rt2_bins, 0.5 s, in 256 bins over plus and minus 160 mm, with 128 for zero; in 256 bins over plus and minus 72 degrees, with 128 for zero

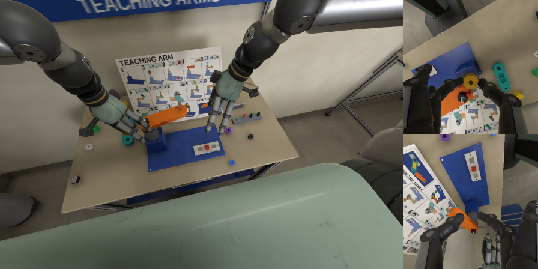R 430 -120 1111, 9 40 -91, -98 21 0, 23, tips 0 -22 144, 23 101 131, 0 19 146, -23 102 129. L 431 181 1073, -2 -4 -100, 49 87 -4, 25, tips 0 22 144, 23 -79 145, 0 -21 146, -23 -77 145. Base. Camera 119 -15 1486, 49 -11 -86, -22 -98 0

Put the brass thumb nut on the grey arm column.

0 128 127 128 128 128 128 208 128 128 128 128 128 128 128 128 128 128 128 128 167 90 137 127 129 128 235 128 128 128 128 128 128 128 128 128 128 128 128 128 128 128
